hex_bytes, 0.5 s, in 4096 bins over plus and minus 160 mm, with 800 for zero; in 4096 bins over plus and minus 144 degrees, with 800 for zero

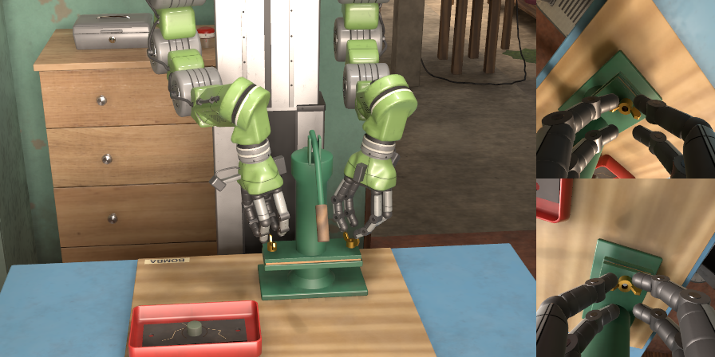R -7 734 1427, 16 99 1, -38 5 92, 14, tips 18 -15 147, 18 15 146, -18 15 146, -18 -15 146. L 157 734 1439, -21 98 -1, 76 16 -63, 14, tips 18 15 147, 18 -15 147, -18 -15 147, -18 16 146. Base. Camera 864, 0 40 91, 100 1 0

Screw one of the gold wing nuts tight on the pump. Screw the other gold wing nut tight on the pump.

7CE7E48378427CB4A9E3C8008008008008008008008008008008008007D67D68308177F34A3E47800800800800800800800800800800800800800800800
